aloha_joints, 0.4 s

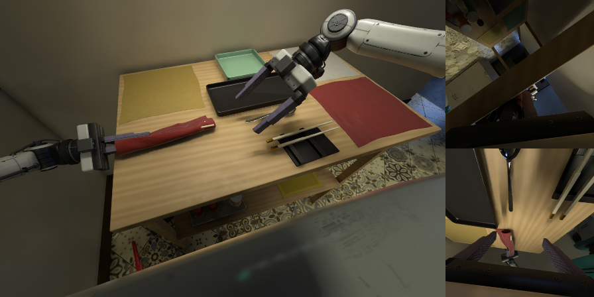R joints 90 65 -94 94 132 -67 -71, 473 -203 84, 1 71 -71, -100 0 -1, 126. L joints 77 42 -118 65 18 69 25, 511 99 26, 0 -100 -7, 90 -3 44, 13. Torso joints 313. Base. Head -17 54. Camera 140 -22 422, 56 -17 -81, -30 -96 0
[1.342, 0.730, -2.054, 1.140, 0.316, 1.204, 0.439, 0.10, 1.576, 1.133, -1.639, 1.641, 2.298, -1.167, -1.240, 0.99, 0.313, 0.000, 0.000, 0.000, -0.300, 0.948]

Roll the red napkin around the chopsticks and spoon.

[1.318, 0.687, -2.078, 1.070, 0.371, 1.263, 0.674, 0.06, 1.575, 1.132, -1.639, 1.639, 2.299, -1.167, -1.241, 0.99, 0.313, 0.000, 0.000, 0.000, -0.301, 0.948]
